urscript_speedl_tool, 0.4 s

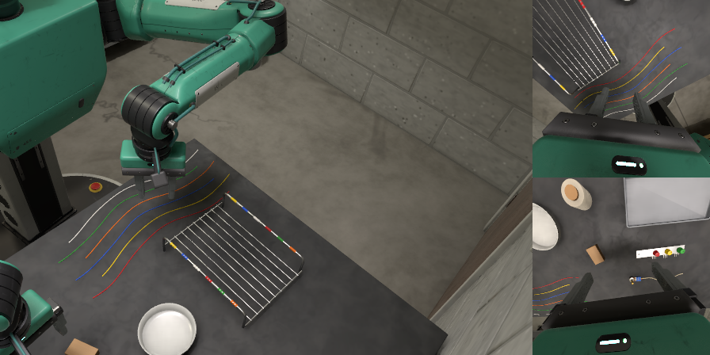R -267 784 266, 0 100 0, -58 0 -82, 110. L -116 751 584, 0 100 0, -100 0 -8, 46. Camera 908, 10 76 65, 99 -13 0

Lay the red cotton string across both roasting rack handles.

speedl(in_tool([0.001, 0.085, -0.022, 0.00, 0.00, 0.00]), a=5) # right
rq_move(0) # right
speedl(in_tool([0.201, 0.148, 0.072, 0.00, 0.00, 1.23]), a=5) # left
rq_move(200) # left
